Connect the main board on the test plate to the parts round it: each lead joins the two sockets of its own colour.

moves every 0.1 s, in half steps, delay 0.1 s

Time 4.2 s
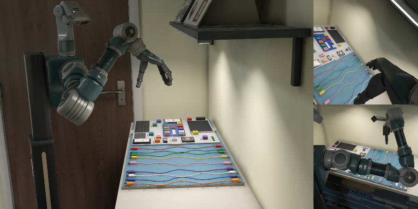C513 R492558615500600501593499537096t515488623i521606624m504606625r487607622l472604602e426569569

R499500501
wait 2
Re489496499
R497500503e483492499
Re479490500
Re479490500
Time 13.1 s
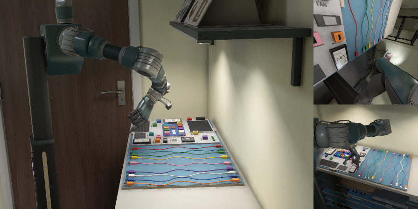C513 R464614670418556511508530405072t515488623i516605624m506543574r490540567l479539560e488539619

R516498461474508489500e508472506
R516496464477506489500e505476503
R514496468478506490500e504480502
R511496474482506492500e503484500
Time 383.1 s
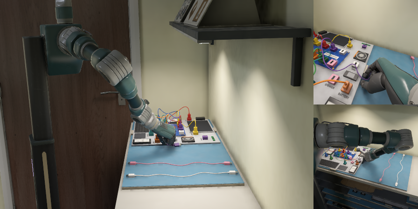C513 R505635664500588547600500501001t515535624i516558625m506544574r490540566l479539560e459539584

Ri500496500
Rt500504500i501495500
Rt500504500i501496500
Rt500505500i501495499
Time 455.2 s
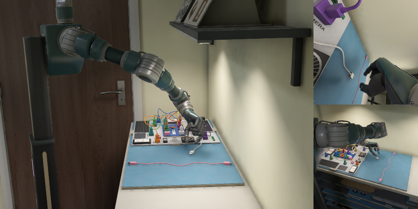C513 R531627640467567433589500455013t515527624i515566626m507544574r490540566l479539559e488546625

hold
hold
R498514507501492499500
R499530511501484499500
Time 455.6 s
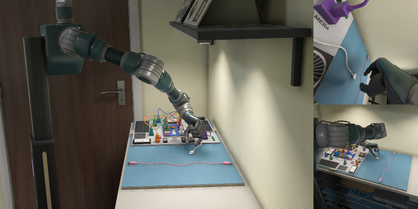C513 R531629640467567433590500456013t515527624i515566626m507544574r490540566l479539559e488547626

R499536511501484499500e499512511
R500532508501488499500
R500524506501492499500
R497516503
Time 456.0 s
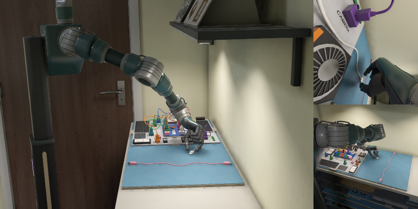C513 R532636642475568431594499465013t515527624i515566626m507544574r490540566l479539559e488550628

hold
R496502501
Rt500502501i500497500
Rt500504501i500494500
R497500500
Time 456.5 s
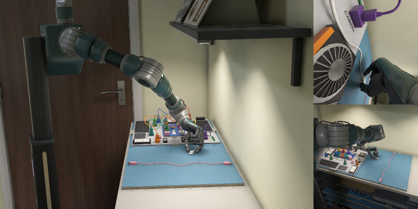C513 R532638642476568431594499466013t514527624i515566626m507544574r490540566l479539559e488551629

Rt501506500i501493500
Rt501507499i501492499
Rt501507499i501491499
Rt501504500i502490499
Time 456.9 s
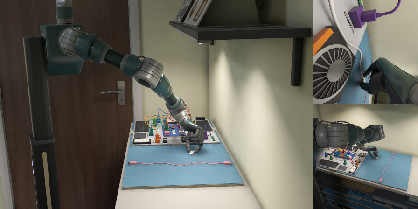C513 R532638642476568431594499466006t514532625i515562627m507544574r490540566l479539559e488551629

Rt501504499i502491498
Rt501508497i502488495m500500498r500501498l500501498
Rt501513496i502485494m500500497r500500497l500500497
Rm500500497l501500497
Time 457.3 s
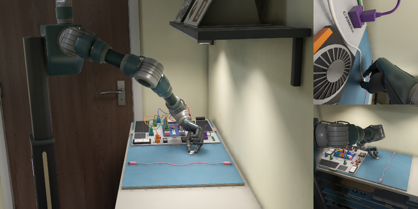C513 R533638642476568431594499466004t515533625i516560627m507544573r490540566l479539559e488551629

Rm500500497r500500497l501500497
Rm500500497r500500497
Rm500500497l500500498
Rm500500497r500500497l500500498
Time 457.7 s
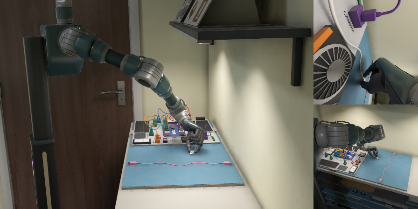C513 R532638642476568431594499466003t514534625i515560626m507544570r491540562l479539555e488551629

hold
Rm500500497r499500497l500501498
Rt501509497i502489497r500500498
R496500501t500503499i500496499m500500501r500500501l500500501
R499498501t500499500i500501500
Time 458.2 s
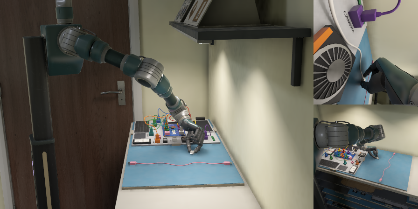C513 R532638642476568431594499466003t514534625i515560626m507544565r490540558l479540552e488551629

R497498497t500499500i500501500
R496498496t501503500i501495499m499499507r500500507l500499506
R496500496t501508498i501489497m499499505r499500505l500500504
Ri501490497m500500501r499501501l500501501
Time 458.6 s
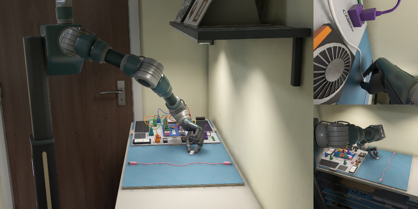C513 R532638642476568431594499466005t514532625i515561626m507544569r491540561l479539555e488551628

Rm500500497
Ri501492498r500500497l501501498
R496500501t501509498i502491498m500500497r500500497l500500498
Rt501510497i502490497m500500497l500501498
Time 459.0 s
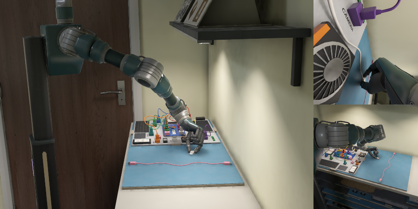C513 R532638641476568431594499466004t515533625i515560626m506544569r490541562l479540556e488551628

Rt501511497i502488496m500500497r500501497l500501498
Rt501512497i502487496m500500497r500501497l501501498
R496498501t501514495i502484494m500500497l500501498
R496478501t502518494i503480493m500501498r500501498l500500498
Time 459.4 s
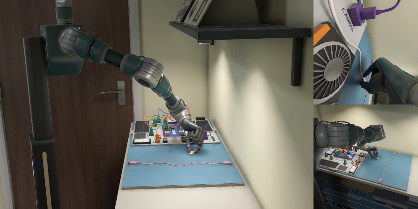C513 R532638641476568431594499466003t515533625i516560626m506544566r490541559l478541553e488551628

R496452501t502516495i503482494m500501498r500501498
R494424505506500497500t501511497i502488496l500500499
R489412512514496495500t501509498i502490497r500501499e500446452
R486420515523494493500t502511497i502489496
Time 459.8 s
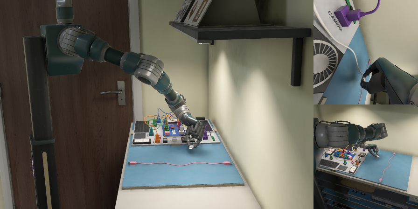C513 R532629642476569432594499466003t514533625i516559626m506545563r490542556l478541551e488546624

R485438516530490489500t502513496i502488496
R482454519535490488500t502515495i502486495
R480464523536490489500t502517494i502485494
R479474527536488489500t501511497i501490497m500500499
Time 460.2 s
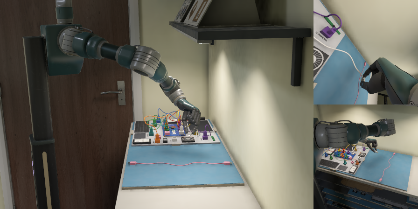C513 R530617645485581444596498472004t515533625i516559626m506545563r490543556l478542551e484537610

R477484531537488491500t501510497
R476492530537488491500m500500501
R476496530537490491500m500500501
R476500530537490491500
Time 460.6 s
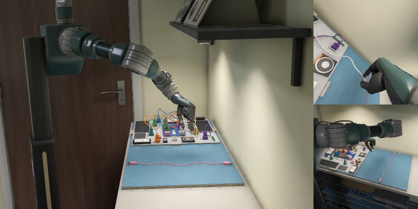C513 R526612652496595470598497480004t515533625i515559626m506545563r490543556l478542551e477534600

R477502531537488494500
R477502531537488494500
R477504531539488495500
R477506531539488495500e470490470
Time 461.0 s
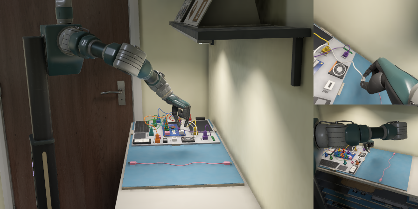C513 R522613660503600496599496487004t515533624i515559626m506545563r490543556l478542551e471533592

R476508533539490495500t501511497i502488496
R477510534536490495500t501510498i502489497
R477516531533490498500
R479520530527492497500t501510497
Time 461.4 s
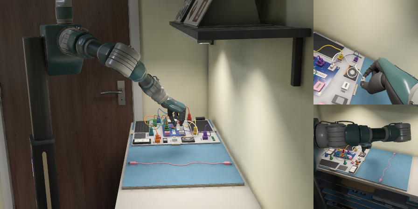C513 R518614667506597523600495493004t514533625i516559626m506545563r490543556l478542551e466533588

R482524527520494498500
R486526520
R492526512
R494516505
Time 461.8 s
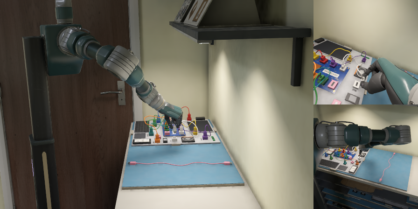C513 R514619673506593537600495497004t514533625i516559627m506545564r490543556l478542551e465536588

hold
hold
hold
R500498508
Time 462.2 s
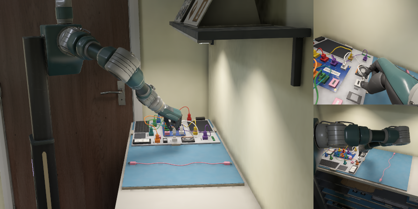C513 R514621674506593537600495497004t514533625i516559627m506545564r490543556l478542551e465537588

R501500516500502500500
R499504520
R497508521503504500500
R496510517
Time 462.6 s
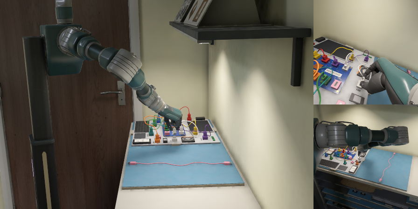C513 R514622677506593537600495496004t514533625i516559627m506545564r490543556l478542551e467538590

R497514511
R497512505500502500500
R498508504
R500504503
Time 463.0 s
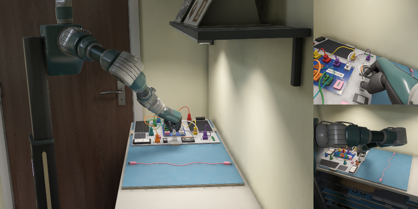C513 R514625679507592538600495494004t514533625i516559627m506545564r490543556l478542551e468541592

R500504500
R497502500
R493502501
R494502503
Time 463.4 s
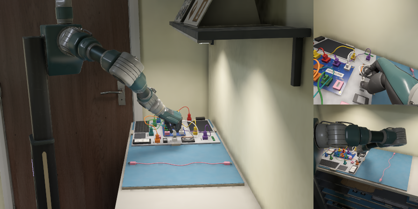C513 R514625679507592538600495494004t514533625i516559627m506545564r490543556l478542551e468541593

R499502501497500500500t502510497
R499500499489498499500
R497500497480496499500e515492514
R497500497475496499500
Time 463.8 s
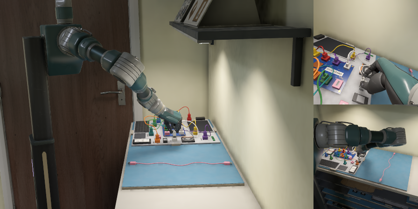C513 R514626678507594534600495495004t515533625i516559627m506545564r490543556l478542551e469542593

R499500496473496500500
R497500494473494500500
R497500494475494499500t501512497i502488496
R497502497485498498500t501513496i502486495
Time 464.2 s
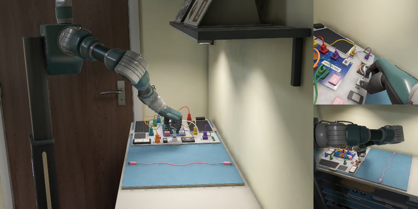C513 R514626677506599516600494500004t516533625i516559627m506545564r490543556l478542551e473541597

R497502500493500498500t500510497i501490496m500500499
Rt500511497i501489496
Rt500513496i501488496
Rt501515495i502485495
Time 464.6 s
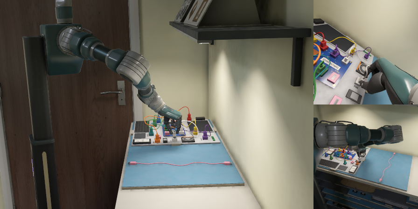C513 R514626676507599511600493501004t516533625i516559626m506545563r490543556l478542551e474541599

R499500501t501517494i503483494
R499500501499500501500t501518494i503481493
R497502503499500499500t501519494
hold
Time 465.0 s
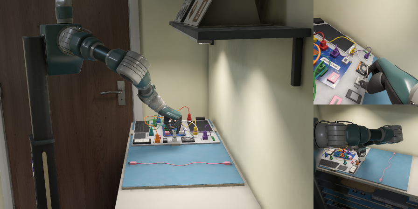C513 R514626676506599510600494501003t516534624i516559626m506545563r490543556l478542551e474541599

R497504500
R500506500500500503500
hold
hold
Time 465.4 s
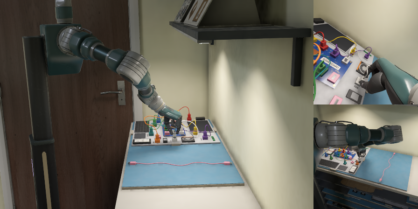C513 R514627676506599510600494501003t515534624i516559626m506545563r490543556l478542551e474541599

hold
R497502500499500499500t502527489i505472487m500500501
R496502501499500496500t503534484i507465482
Rt503535483i507465481
R496504501t504535483
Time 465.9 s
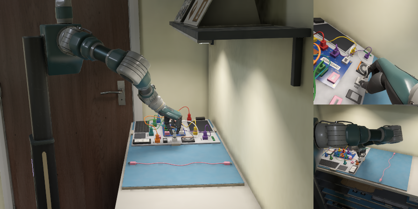C513 R514627676507599510600493501002t515534624i516559626m506545563r490543556l478542551e474542599

R497510500500500497500m500500499
R497514500499500496500
R497516500
R497516500499500499500
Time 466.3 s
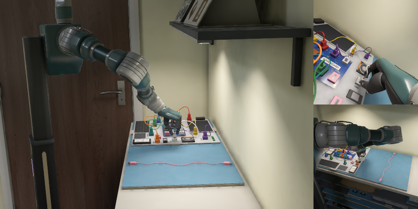C513 R514627676509599510600491501002t515535624i516559626m507545563r490543556l478542551e474542599

R496516498499500493500
R495514497499500490500
R499514499498500504500
R504516499499500517500
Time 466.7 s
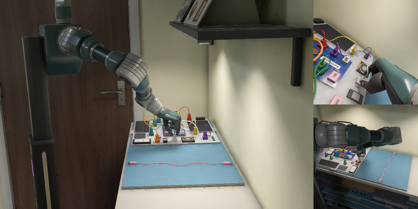C513 R514628676514599510599486501002t515535624i516559626m507545563r490543556l478542551e474544600

R501516501500500506500
R494516503499500487500
R497516503500500497500e503504503
R503518500499500514500
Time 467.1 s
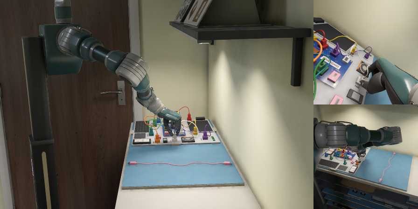C513 R514628676512599510599488501002t515535624i516559626m507545563r490543556l478542551e474544600

R501518499498500507500
R495518497498500489500
R496518498499500490500
R500518500498500504500
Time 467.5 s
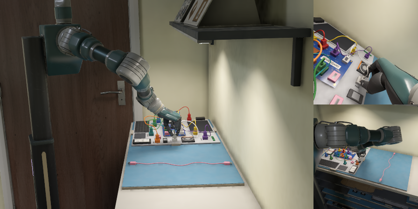C513 R514628676512599510599488501002t515535624i516559626m507545563r490543556l478542551e474543600

R500518500500500508500
hold
hold
R499508501t504531486i506467483
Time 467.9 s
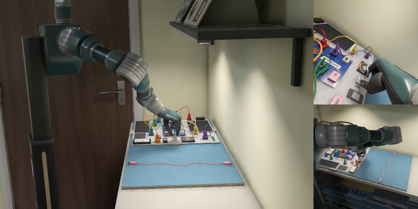C513 R514629676510599510599489501002t515535624i516559626m507545563r490543556l478542551e474543600

R499498501500500500500t503523491i505474489r500501499
R499494501t502517495i503480493
R499492501t502513496i503485495
Rt501511497i502488496
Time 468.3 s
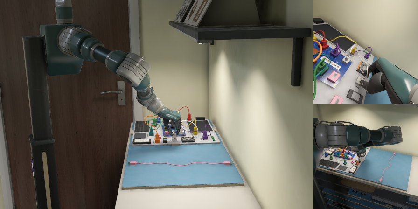C513 R514628676510599510599490501003t515534624i516559626m507545562r490543556l478542551e474543599

Rt501507498i501493498m500500501r500500501
Rm500500502r500499502l501499501
Rt501507498i501493498m500499503r500498503l501499502
Rt500505499i500495499m500500502r500499502
Rt500502500i500498500m500500499r500501499l500501500
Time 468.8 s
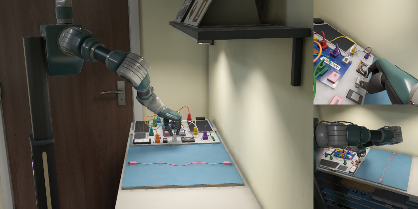C513 R514628676510599510599490501004t515533625i516559626m507544564r490542557l478541552e474543599

Rt500499500i500501500r500501498l500500499
Rl500500499
Rt500498499i500502499l500500499
Rt501498500i500502500
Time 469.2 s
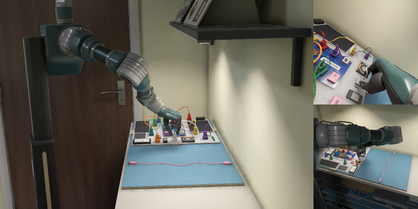C513 R514627676510599510599489501006t515531625i516561627m507545563r490543557l478541552e474543599

Rt500495500i499506500m500500501r500500501l500500501
Ri499506499m500500504r500500503l501499504
Rt500498500m500499504r500499504l500499503
Ri500501499m500497505r500497504l501499505
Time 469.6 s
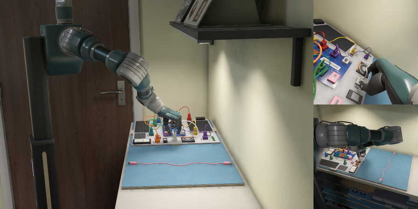C513 R514627676510599510599490501013t515527625i515566626m507544565r490543558l478541553e474543599

Rm500499506r500498504
R496496501l501499504
R496492501m499501504r500500502
R499474501500502500500r500500502
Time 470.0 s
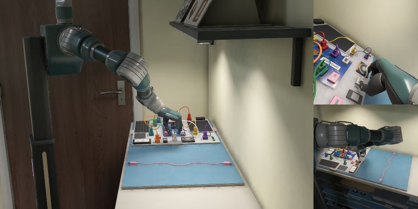C513 R514627676510599510599490501013t515527625i515567625m507543572r490540563l479540558e474543599

R499454501497504500500m500501502r500500502l500500501
R496430501492516500500r500500502e510474502
R496416501486526502500e520472514
R494414500483532505500e527476527
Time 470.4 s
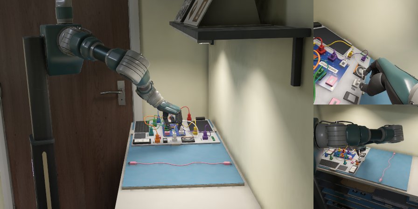C513 R514618676511599508599490496013t515527625i515567625m506543574r490540565l479539559e475539598

R493420498481534506500
R489424491481534506500
R485430486483534508500
R480438478484534509500
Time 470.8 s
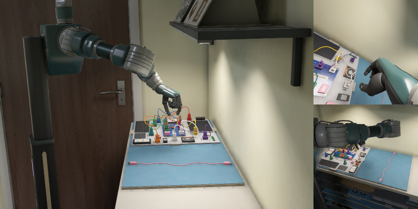C513 R513604675508600495597491478013t515527625i515567625m507544574r491540566l479539560e480535604

R476450470484534509500
R470470460482534510500e508488509
R467486454484534512500e504484502
R464498451485534513500e503478500
